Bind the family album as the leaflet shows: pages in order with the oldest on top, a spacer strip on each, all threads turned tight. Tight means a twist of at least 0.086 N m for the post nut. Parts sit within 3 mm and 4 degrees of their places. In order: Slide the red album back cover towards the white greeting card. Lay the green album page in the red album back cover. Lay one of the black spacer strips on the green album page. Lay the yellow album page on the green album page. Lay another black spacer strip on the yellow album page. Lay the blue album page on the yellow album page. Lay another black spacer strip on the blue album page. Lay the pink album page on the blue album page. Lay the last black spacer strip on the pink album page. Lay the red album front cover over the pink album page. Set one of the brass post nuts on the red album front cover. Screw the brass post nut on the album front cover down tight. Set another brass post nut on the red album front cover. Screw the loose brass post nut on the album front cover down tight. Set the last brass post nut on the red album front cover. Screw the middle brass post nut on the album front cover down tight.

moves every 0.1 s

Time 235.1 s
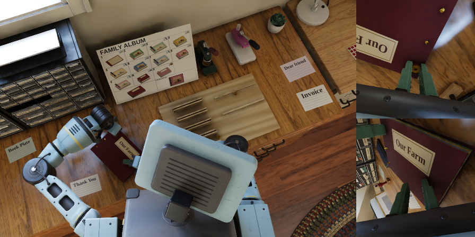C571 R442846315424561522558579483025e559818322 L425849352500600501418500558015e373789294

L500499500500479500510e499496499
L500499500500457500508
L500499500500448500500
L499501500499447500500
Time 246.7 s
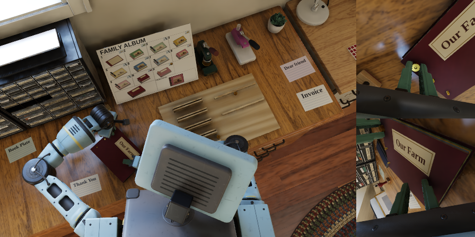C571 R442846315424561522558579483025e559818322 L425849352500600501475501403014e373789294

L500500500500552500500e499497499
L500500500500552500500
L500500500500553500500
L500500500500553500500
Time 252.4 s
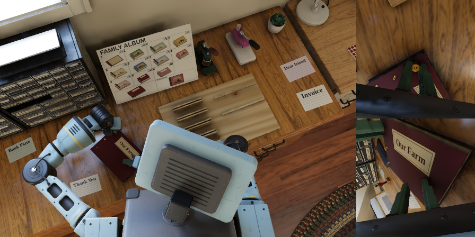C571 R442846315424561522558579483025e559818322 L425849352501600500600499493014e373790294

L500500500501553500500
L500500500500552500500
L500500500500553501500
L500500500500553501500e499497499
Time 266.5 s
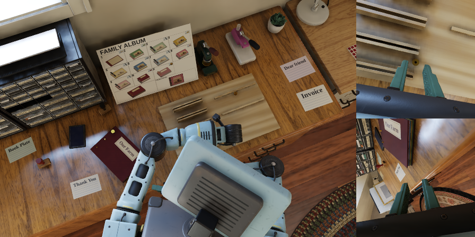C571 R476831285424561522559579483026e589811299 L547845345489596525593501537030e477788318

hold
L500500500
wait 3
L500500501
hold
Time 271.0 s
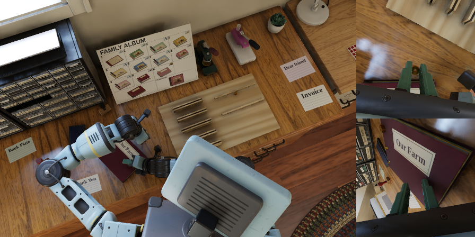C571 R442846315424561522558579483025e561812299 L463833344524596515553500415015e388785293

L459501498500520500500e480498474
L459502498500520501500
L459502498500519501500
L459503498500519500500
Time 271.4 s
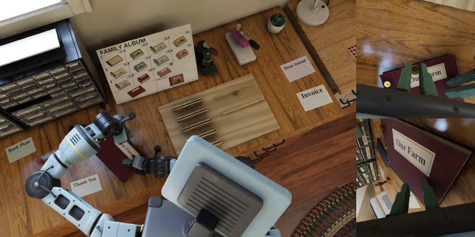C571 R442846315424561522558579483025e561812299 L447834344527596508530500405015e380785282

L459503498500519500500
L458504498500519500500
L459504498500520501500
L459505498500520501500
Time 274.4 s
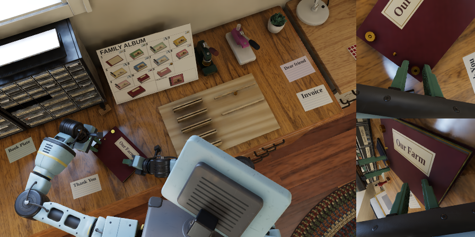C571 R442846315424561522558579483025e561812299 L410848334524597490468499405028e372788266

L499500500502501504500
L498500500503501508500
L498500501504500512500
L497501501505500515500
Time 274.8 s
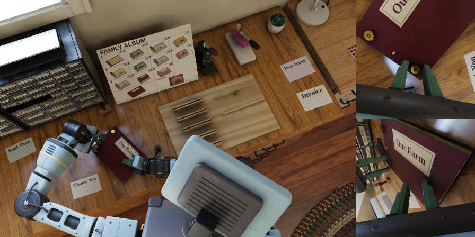C571 R442846315424561522558579483025e561812299 L409848333517598493467499406028e372788265

L498502501504500514500
L498502501503497510500
L499501501502479505500
L499501500501460502500
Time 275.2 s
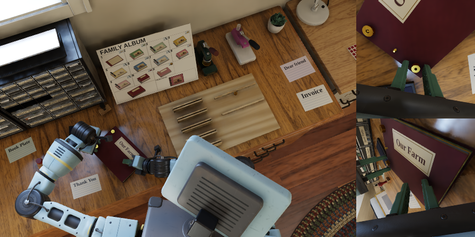C571 R442846315424561522558579483025e561812299 L408848334499600500480499402028e372788266

Re499501500 L499500500500451501500e500497500
L500500500501450500500
L500500501501449500500
L499501500500449500500
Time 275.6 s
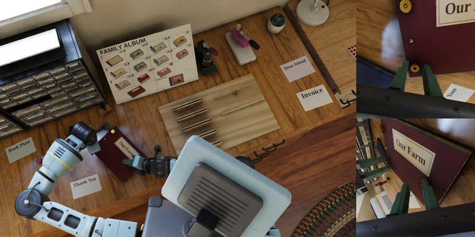C571 R442846315424561522558579483025e561812299 L408848334499600499551500414028e372787266

L500501501501449501500
L500501500501449501500
L500500500501449500500
L499500500501449500500
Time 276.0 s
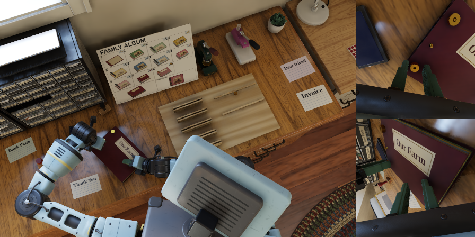C571 R442846315424561522558579483025e561812299 L408848334499600500596501472028e372788266

L499501500500449501500
L500501500500449501500
L500500501501449500500e499497500
L500500501501449500500
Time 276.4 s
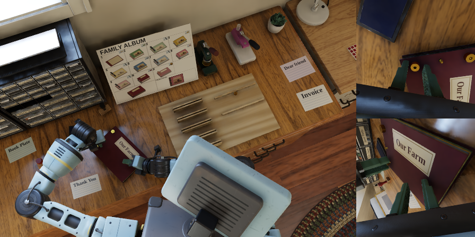C571 R442846315424561522558579483025e561812299 L408849334499600499589502546028e372788266

L500500501501449501500
L500501500500449501500
L500500500501450500500
L499500500501449500500
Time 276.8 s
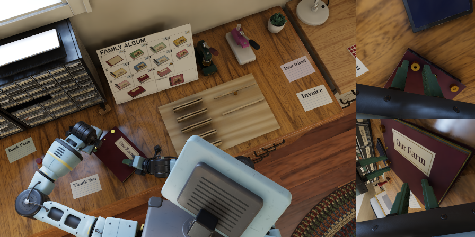C571 R442846315424561522558579483025e561812299 L408848334499600499533501594028e372788266

L499501500501449501500
L500501500500449501500
L500500500500449500500
L500500501501453500500
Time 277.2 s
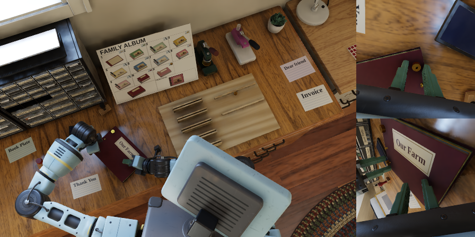C571 R442846315424561522558579483024e561812299 L408848334499600499459500591028e372788266

L500500501501470500500
L500501500500489500500
hold
hold
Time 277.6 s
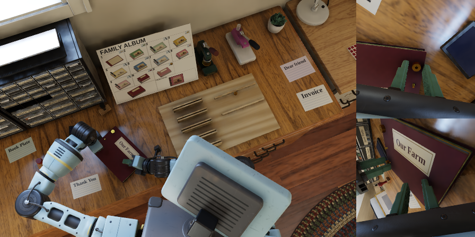C571 R442846315424561522558579483024e561812299 L408848334499600499436500577028e372788266

L498501501500500500494
L498501501500504500472
L498501500500523500500
L499501500499544500500
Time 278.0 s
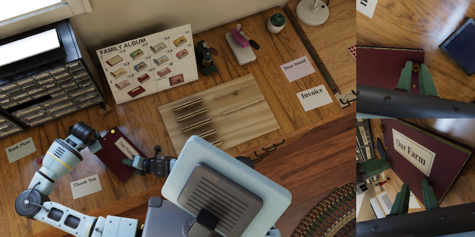C571 R442846315424561522558580483024e561812299 L408849334499600500448500585015e372788266

L499501500499554500500
L499501500499556499500
L499501500499556499500
L499501500499555500500
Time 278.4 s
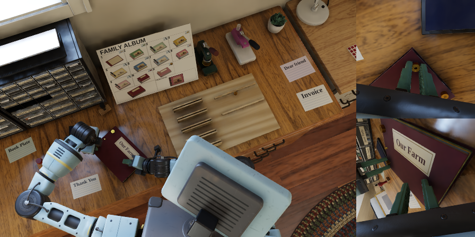C571 R442846315423561522558580483024e561812299 L408849334499600500526500597015e372788266

L499501500499556500500
L499501500499556500500
L499501501498555500500
L499501501499555500500
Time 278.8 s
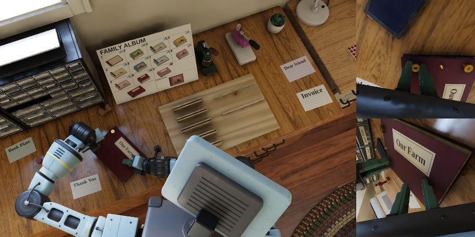C571 R442846315423561522558580483024e561812299 L408849334499600500583501556015e372789266

L499501501499556500500e500498502
L499501501499556500500
L499501501499556499500
L499501501499556499500
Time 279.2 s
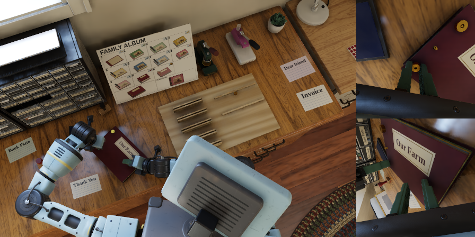C571 R442846315423561522558580483024e561812299 L408849334498600499594501467015e372788266

L499501501499556499500
L499501501499556499500
L500501501499556499500
L500501500499556499500
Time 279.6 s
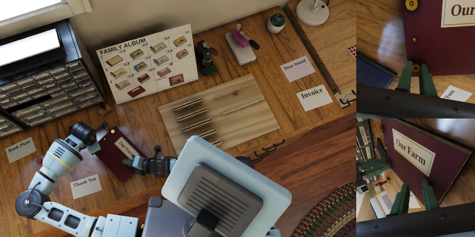C571 R442846315423561522558580483024e561812299 L408849334499600499540500408015e372789266

L500501500499556499500
L500501500499556499500e499496501
L500501500499556499500
L500501500499556500500
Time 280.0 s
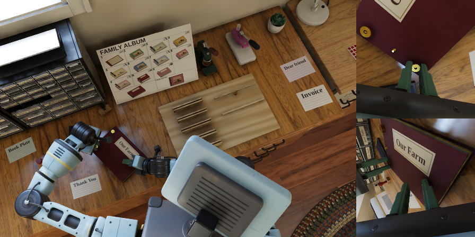C571 R442846315424561522558580483024e561812299 L408849334499600500459499409015e372788266

L500501500499555500500
L500501500498555500500
L499501500498556500500
L499501500498556499500
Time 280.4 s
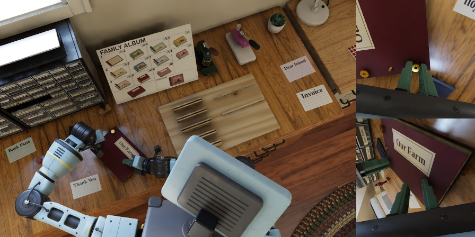C571 R442846315424561522558580483024e561812299 L408849334499600500405499469015e372788266

L499501500499556499500
L499501500499552500500
L499501500499533500500
L499501500500512500500
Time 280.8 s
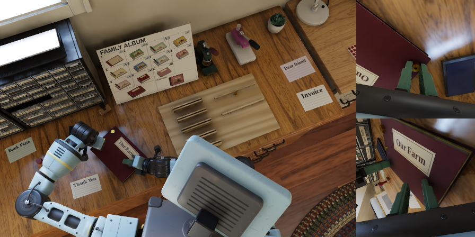C571 R442846315423561522558580483024e561812299 L408849334499600499407499536015e372789266

hold
hold
L499501500500478501510
L499501500500456501508
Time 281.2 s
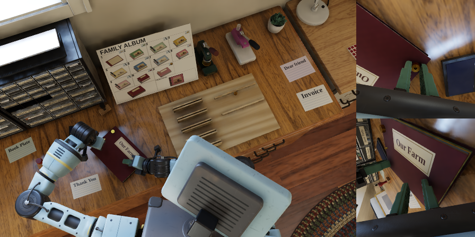C571 R442846315423561522558580483024e561812299 L408849334498600499404499527024e372789266

L500500501501447500500
L500500501501447500500
L500500500501448500500e499497500
L500500500501448501500
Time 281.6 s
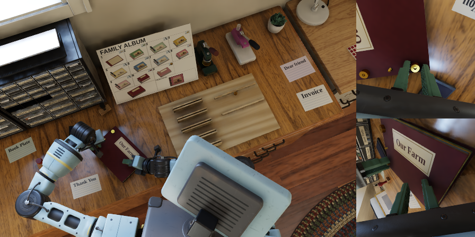C571 R442846315424561522558580483024e561812299 L408849334499600499413499451023e372788266

L500500501501447501500
L500501500500447500500
L500501500501447500500
L500500500501447501500
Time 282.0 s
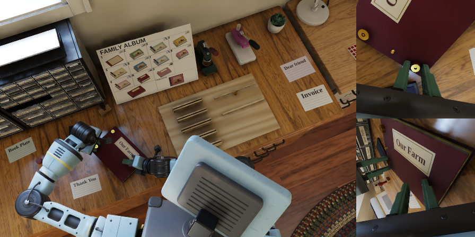C571 R442846315423561522558580483024e561812299 L408849334499600499473499404023e372788266

L500500501501447501500
L499500501501447500500
L499501501501447500500
L500501500501448500500
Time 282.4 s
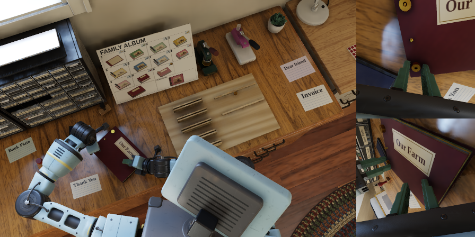C571 R442846315423561522558580483024e561812299 L408849334499600499549500413023e372789266

L500501500501448501500e499498500
L500500500501447501500
L500499501501447500500
L500501500500447500500
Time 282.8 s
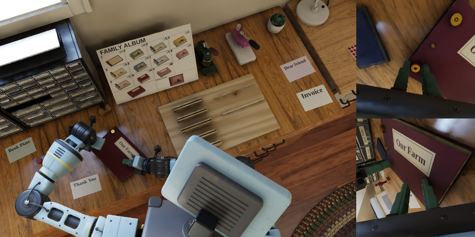C571 R442846315423561522558580483024e561812299 L408849334499600500596501473023e372788266

L499501500500448501500
L500500500501448501500
L500500500501447501500
L500500501501447500500
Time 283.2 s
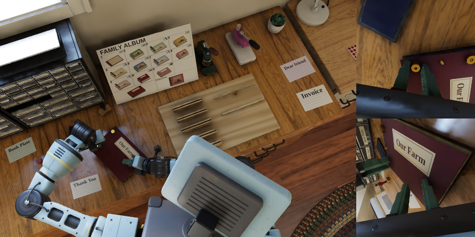C571 R442846315423561522558580483024e561812299 L408849334498600499588502548023e372789266

L500501501501447500500e499497500
L499501500501447501500
L499500500501447501500
L500501500500447500500
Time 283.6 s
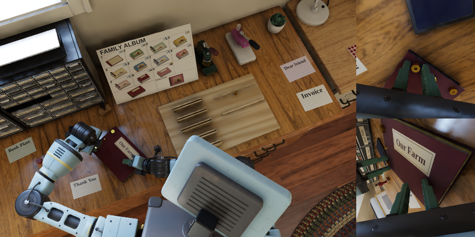C571 R442846315423561522558580483024e561812299 L408849334498600500528501596023e372788266

L500500501501447500500
L500500500501447501500
L500500500501447501500
L500501500500455500477
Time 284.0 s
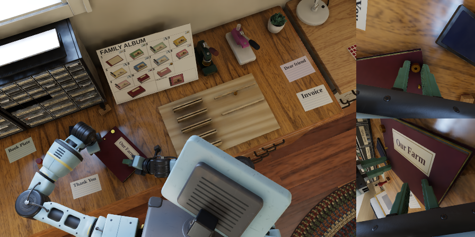C571 R442846315423561522558580483024e561812299 L408849334498600500452499588023e372789266

L499501501500491499500
L499500501499530499500
L500500500499549500500
L500500500499553500500
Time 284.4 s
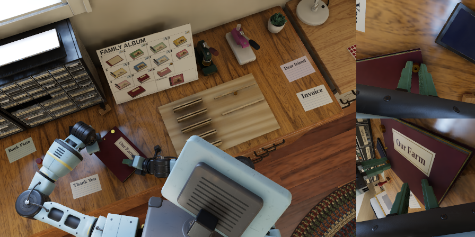C571 R442846315423561522558580483024e561812299 L408849334499600499473500596014e372789266

L500500500499553499500e499496501
L500500500499553499500
L500500500499553499500
L500500500499553499500
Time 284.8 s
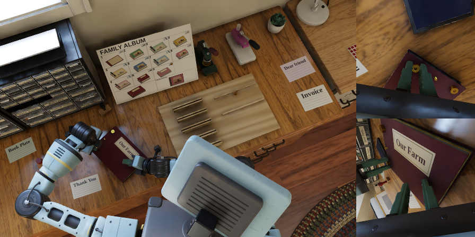C571 R442846315423561522558580483024e561812299 L408849334498600500549501587014e372788266

L500500500499552499500
L500500500499552500500
L500500500499553500500
L500500500499553500500
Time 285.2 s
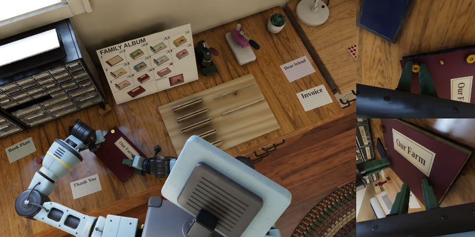C571 R442846315424561522558579483024e561812299 L408849334499600500593501537014e372788266

L499500500498552500500
L499500500498553499500
L499500500499553499500
L499500500499553499500
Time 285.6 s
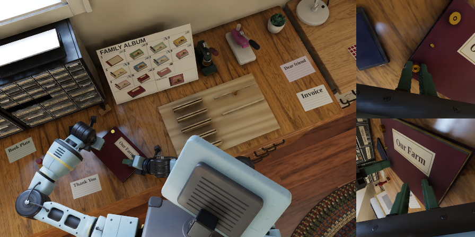C571 R442846315423561522558580483024e561812299 L408849334499600499588501452014e372789266

L499500500499553500500
R501505500 L499500500499552500500e499496501
L499500500499552499500
L499500500499552499500
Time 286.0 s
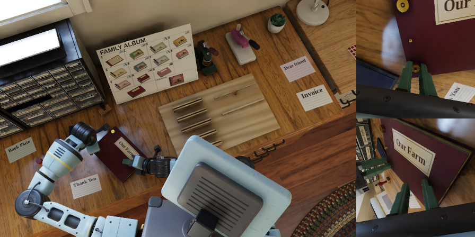C571 R442846315423561522558580483024e561812299 L408849334499600500529500404014e372788266

L499500500499553500500
L499500500499553500500
L499500500499553500500
L499500500499552500500
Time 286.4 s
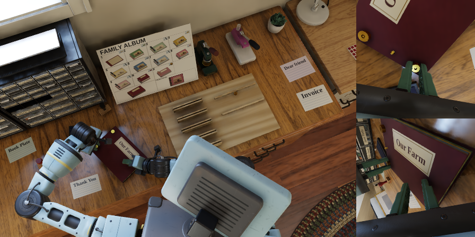C571 R442846315423561522558580483024e561812299 L408849334499600500453500412014e372788265

L499500500498552500500
L499500501498553500500
L499500501499553500500
L499500501499552500500
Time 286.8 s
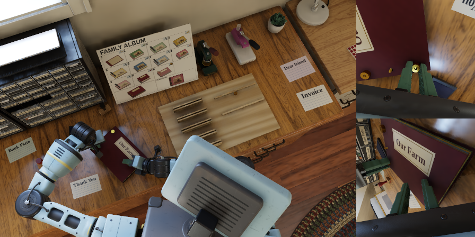C571 R442846315423560522558580484024e561812299 L408849334499600500404499471014e372789266

L499500501499552500500
L499500501499549500500
L500500501500531500500
L500500501500512500500
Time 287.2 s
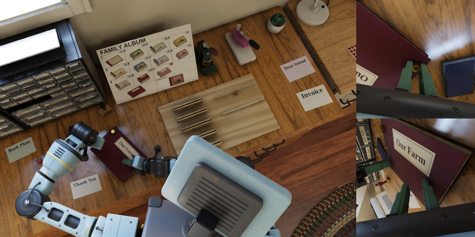C571 R442846315423560522558580483024e561812299 L408849334499600499406499534014e372789266

hold
hold
L500500501500478500510
L500500501501456500509
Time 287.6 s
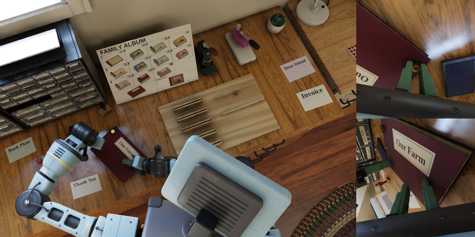C571 R442846315423561522558580483024e561812299 L408849334499600499403499525018e372789266

L500500500501447501500
L500500500501448501500
L500501500501448500500
L500500500501448500500
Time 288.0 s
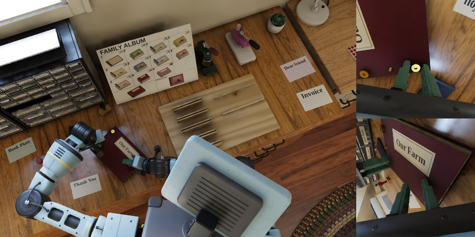C571 R442846315423561522558580483024e561812299 L408849334498600500409498459023e372789266

L499500500501447500500
L500501500500447500500
L500500500501448500500
L500500500501448501500
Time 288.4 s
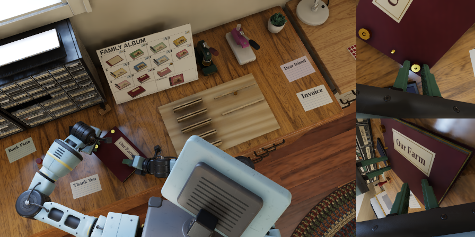C571 R442846315423561522558580483024e561812299 L408849334499600500474499404023e372790266

L499500500501447501500
L500500501501447500500e500497502
L500500501501448500500
L500500501501448500500
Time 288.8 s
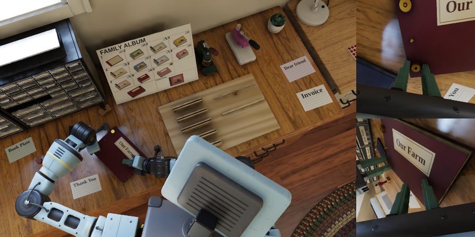C571 R442846315423561522558580483024e561812299 L408849334499600500549500413023e372789266

L500501499500447501500
L500501500500447501500
L500500501501447500500
L500500500501448500500
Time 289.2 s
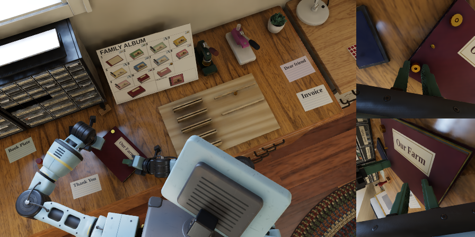C571 R442846315423561522558580483024e561812299 L408849334499600499596501473023e372789266

L500500500501448501500
L500500500501447501500
L500501500501447500500
L499501500501448500500
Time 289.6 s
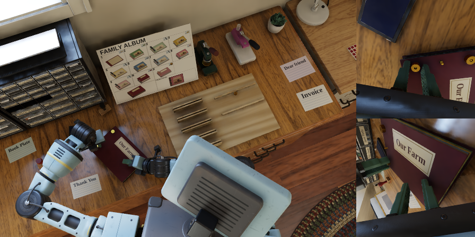C571 R442846315423561522558580483024e561812299 L408849334499600500587501549023e372790265

L499500501500448501500
L500500500500447501500e500498502
L500501500501447500500
L500500501501448500500
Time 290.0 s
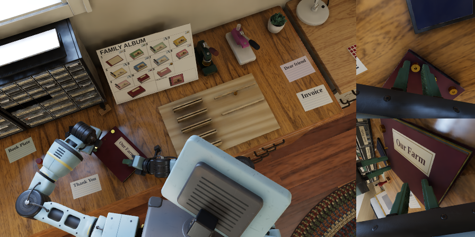C571 R442846315423561522558580483024e561812299 L408849334499600500528501596023e372789266

L500500500500447500500
L500500500500447501500
L500500500501447501500
L500500500501455501477
